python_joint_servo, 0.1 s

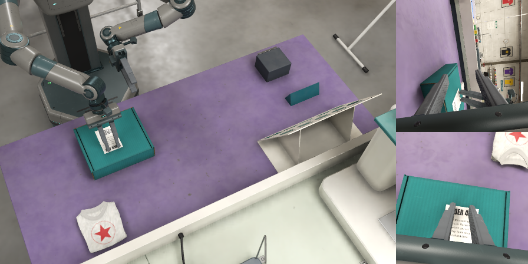R joints 97 12 -106 55 -94 64 47, 878 -93 84, 42 0 -91, 0 -100 0, 30. L joints 88 27 -110 128 -2 -100 17, 680 81 142, 98 -1 -18, 18 0 98, 61. Torso joints 597. Base. Camera 1878 -271 1669, -48 27 -84, 45 89 2
right.servo_j([1.698, 0.201, -1.843, 0.965, -1.646, 1.124, 0.822])
right.gripper.move(0.030)
left.servo_j([1.529, 0.467, -1.915, 2.232, -0.030, -1.741, 0.300])
left.gripper.move(0.061)
torso.move(0.597)
base.move(0.000, 0.000, 0.000)

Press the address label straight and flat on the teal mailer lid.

right.servo_j([1.721, 0.228, -1.846, 1.040, -1.655, 1.135, 0.868])
left.servo_j([1.530, 0.466, -1.915, 2.234, -0.030, -1.743, 0.299])
